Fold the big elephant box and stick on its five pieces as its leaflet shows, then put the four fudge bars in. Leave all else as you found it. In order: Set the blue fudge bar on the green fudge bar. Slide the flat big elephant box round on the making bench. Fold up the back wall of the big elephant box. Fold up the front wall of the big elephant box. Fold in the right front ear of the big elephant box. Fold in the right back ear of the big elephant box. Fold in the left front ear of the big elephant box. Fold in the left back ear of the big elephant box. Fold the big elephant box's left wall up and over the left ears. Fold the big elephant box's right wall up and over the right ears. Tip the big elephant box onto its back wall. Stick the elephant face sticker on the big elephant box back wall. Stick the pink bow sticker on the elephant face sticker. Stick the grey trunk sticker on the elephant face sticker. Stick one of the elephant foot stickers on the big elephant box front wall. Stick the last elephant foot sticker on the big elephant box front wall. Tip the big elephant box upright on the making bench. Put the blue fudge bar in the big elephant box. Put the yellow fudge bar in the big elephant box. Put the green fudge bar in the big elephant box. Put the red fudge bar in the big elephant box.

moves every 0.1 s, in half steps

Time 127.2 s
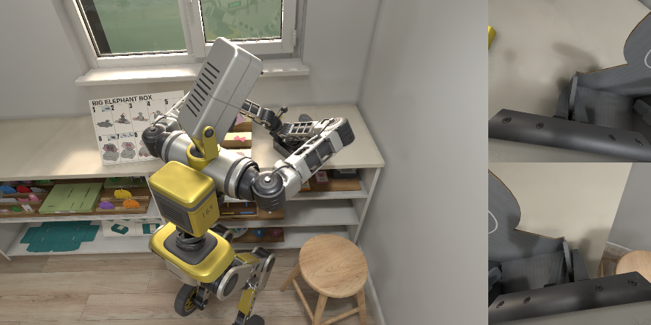C542 R559727509553580529555494416013e561647439 L538728539551580532554500416006e446650521

hold
R506502497
R506502497499500499500
hold
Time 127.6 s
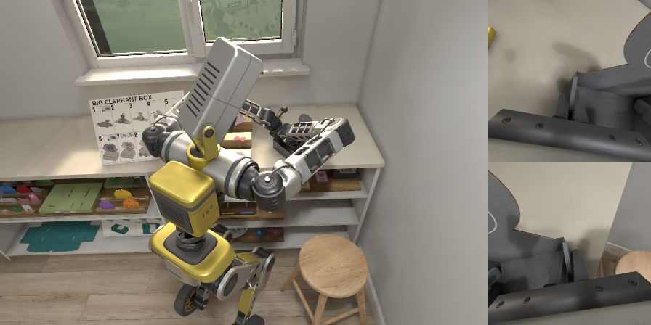C542 R559727508553580528555493417013e561647439 L538728539551580532554500416006e446650521

hold
R504506498
R504512498
R504518498
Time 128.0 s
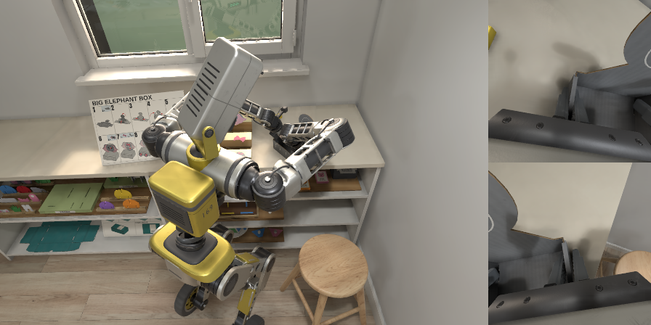C542 R559728508553580528555493417013e561647439 L538728539550580532554500416006e446650521

R503522497
R503528497
R504534496
R506532497
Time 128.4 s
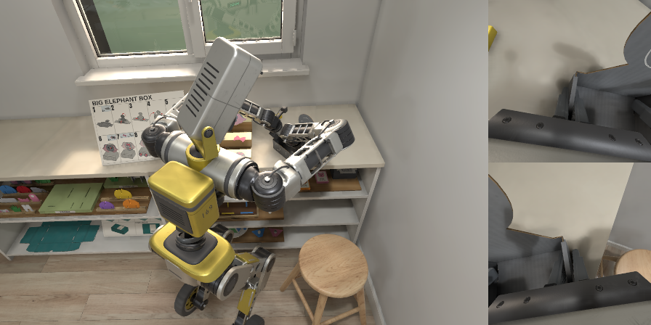C542 R559729508551581528555494417013e561648439 L537728539550580532554500416006e446650521

hold
hold
R507528498502500491500
hold
hold
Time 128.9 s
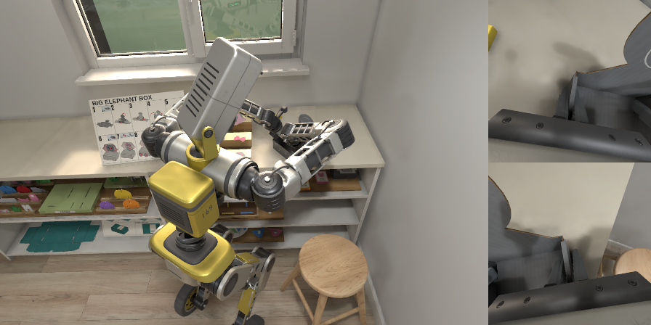C542 R559730508550582527555494417013e561648439 L537728539550580532555500416006e446650521

R508514497 L502504504501502499504
R508502497504500490513
R507498498
R507494498
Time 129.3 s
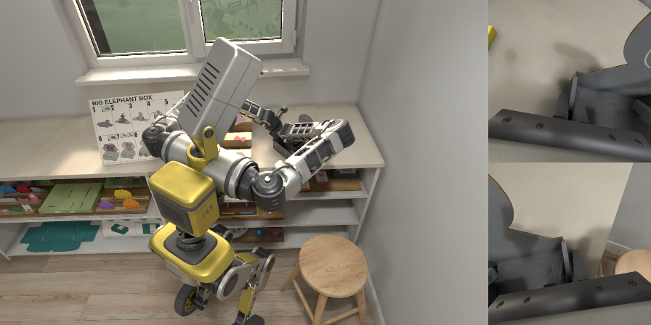C542 R559729508551581527555493417013e561648439 L537728539550580532554500416006e446650521

R506474500
R506448497 L499504504
R504424487500498500500
R498416473496494504500e517440455
